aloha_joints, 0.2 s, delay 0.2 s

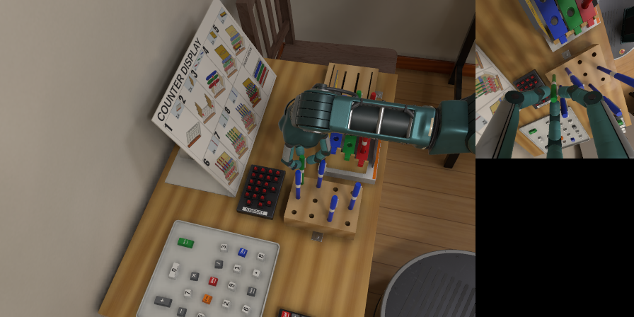R joints -21 23 70 -36 -75 -114, 531 107 147, 0 0 -100, -76 65 0, 17, tips 0 -18 153, 14 8 152, -15 9 152. Torso joints 829. Base. Camera 261 578 936, 40 -41 -82, -81 -58 -11
[-0.369, 0.394, 1.221, -0.630, -1.302, -1.986, 0.12, 0.000, -0.018, 0.153, 0.014, 0.008, 0.152, -0.015, 0.009, 0.152, 0.829, 0.000, 0.000, 0.000]

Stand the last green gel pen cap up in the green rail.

[-0.370, 0.387, 1.224, -0.631, -1.298, -1.982, 0.00, 0.000, -0.004, 0.148, 0.000, 0.000, 0.147, 0.000, 0.001, 0.146, 0.828, 0.000, 0.000, 0.000]
